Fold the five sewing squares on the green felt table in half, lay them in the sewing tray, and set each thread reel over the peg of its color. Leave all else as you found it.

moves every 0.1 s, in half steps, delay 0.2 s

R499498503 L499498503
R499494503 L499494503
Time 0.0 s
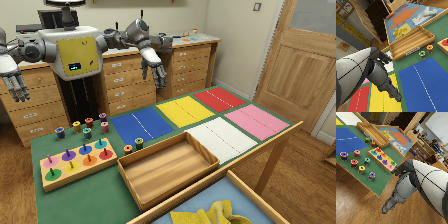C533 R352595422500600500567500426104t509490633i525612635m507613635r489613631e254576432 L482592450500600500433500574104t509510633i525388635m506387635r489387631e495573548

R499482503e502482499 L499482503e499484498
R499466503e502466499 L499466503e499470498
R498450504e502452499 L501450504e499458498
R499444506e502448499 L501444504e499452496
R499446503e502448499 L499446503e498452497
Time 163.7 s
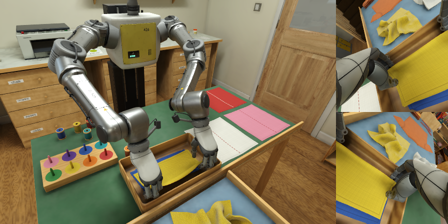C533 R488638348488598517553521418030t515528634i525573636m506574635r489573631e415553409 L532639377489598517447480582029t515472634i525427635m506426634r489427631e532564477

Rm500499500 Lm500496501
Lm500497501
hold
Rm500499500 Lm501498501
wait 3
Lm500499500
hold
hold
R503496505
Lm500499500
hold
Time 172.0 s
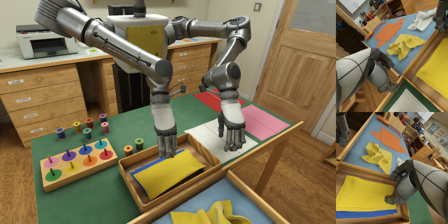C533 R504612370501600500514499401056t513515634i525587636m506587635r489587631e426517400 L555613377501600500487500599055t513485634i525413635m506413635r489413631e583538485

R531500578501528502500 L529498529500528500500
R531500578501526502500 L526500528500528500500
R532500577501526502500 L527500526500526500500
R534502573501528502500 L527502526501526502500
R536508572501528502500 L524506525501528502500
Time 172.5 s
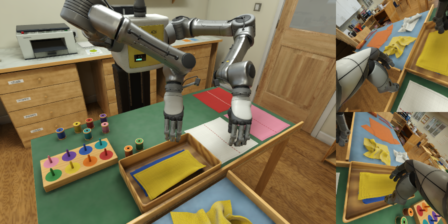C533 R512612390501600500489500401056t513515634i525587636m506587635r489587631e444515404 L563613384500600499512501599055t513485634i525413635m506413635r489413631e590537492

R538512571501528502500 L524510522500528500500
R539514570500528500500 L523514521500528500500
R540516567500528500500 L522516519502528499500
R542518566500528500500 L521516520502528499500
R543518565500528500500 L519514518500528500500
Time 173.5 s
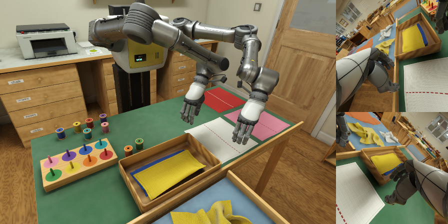C533 R533619423500600500443500418056t513515634i525587636m506587635r489587631e478527419 L575620394499600499557501582055t513485634i525413635m506413635r489413631e596549499

R548518557502528499500 L513516523500528500500e493526490
R548520557500526500500 L511520524502528499500
R545528554499526498500 L510528522502526499500
R542538544501522497500 L509538518500524500500
R529548529501516497500 L508546512500516500500
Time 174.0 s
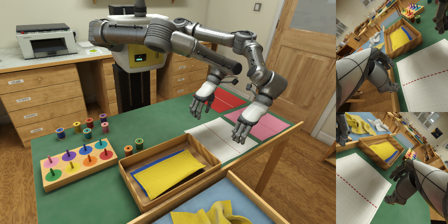C533 R546625438499600500424499435056t513515634i525587636m506587635r489587631e493538432 L579625399500600500576501565055t513485634i525413635m506413635r489413631e596555499

R514552514499508498500 L502552506502510499500
R506544506499504498500e508554512 L497542502e483526485
R501530502e503546505 L497530502
R497514502 L498512501
hold
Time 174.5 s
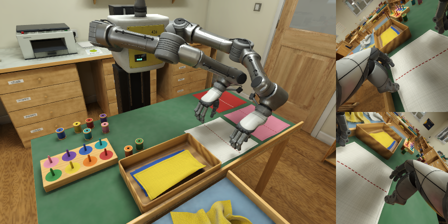C533 R553637445499600500416499446056t513515634i525587636m506587635r489587631e501552441 L581637402499600500584500554055t513485634i525413635m506413635r489413631e593564496

hold
R497498499
hold
hold
R494498499 L496498501
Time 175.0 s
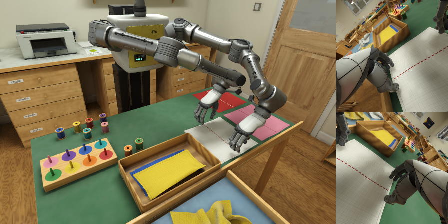C533 R553639445500600500416500446056t513515634i525587636m506587635r489587631e500554441 L581639402500600500584500554055t513485634i525413635m506413635r489413631e593565496

L494496499
R496500498 L494496499
hold
hold
hold
L497500502
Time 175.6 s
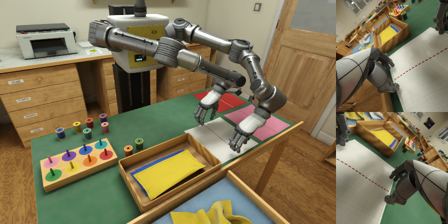C533 R553639445500600500416500446056t513515634i525587636m506587635r489587631e500554440 L581639401500600500584500554055t513485634i525413635m506413635r489413631e592565496

R497502499 L497502502
R497506499 L497506499
R498510501 L497510499
R498512501 L497512499
R497514499 L497514499
R499512498 L497514499
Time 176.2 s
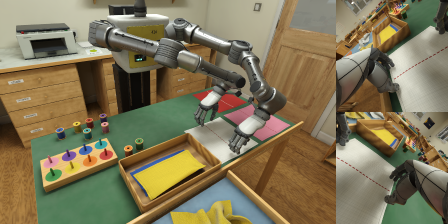C533 R553641445500600500416500446056t513515634i525587636m506587635r489587631e500555441 L581641401500600500584500554055t513485634i525413635m506413635r489413631e592566495

R499510498 L497512499499500498500
R498508501 L498506501
R497506502 L497502502
L497500502
hold
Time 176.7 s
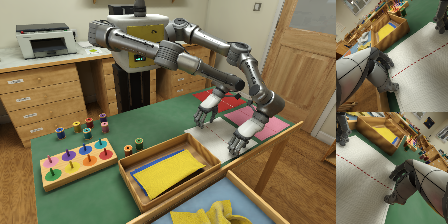C533 R553644444500600500416500446056t513515634i525587636m506587635r489587631e501558442 L581644401500600500584500554055t513485634i525413635m506413635r489413631e591568494

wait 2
L498498501
R498500501 L498502501
R498502501 L497504502
R497502499 L497506502
R497502499 L497506502
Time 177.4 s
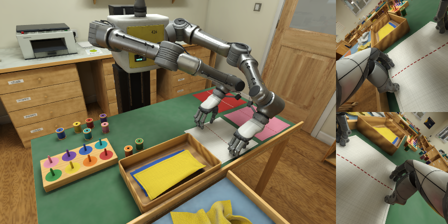C533 R554645445500600500416500446056t513515634i525587636m506587635r489587631e501558442 L581645401500600500584500554055t513485634i525413635m506413635r489413631e591569494

R497502499 L497506502m501500500
R497504499
R497504499 Lm501500501
hold
L497508502
Li500500501
